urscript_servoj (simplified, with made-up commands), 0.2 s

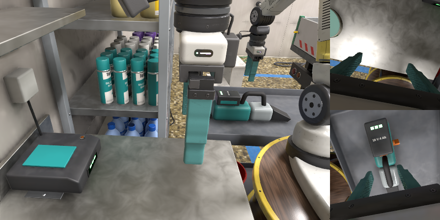R joints 79 8 4 113 -3 50 -74, 186 -584 125, 0 0 -100, 1 -100 0, 60. L joints -11 6 -6 92 -9 84 6, 506 173 337, 0 0 -100, 0 -100 0, 110. Camera 536 468 537, 3 -86 -50, -100 -5 2
right: servoj([1.3722, 0.1313, 0.0611, 1.9802, -0.0566, 0.8715, -1.2856])
right: rq_move(116)
left: servoj([-0.1898, 0.0973, -0.0986, 1.5986, -0.1516, 1.4624, 0.1099])
left: rq_move(0)

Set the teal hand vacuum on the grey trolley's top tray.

right: servoj([1.3714, 0.1305, 0.0606, 1.9765, -0.0561, 0.8788, -1.2856])
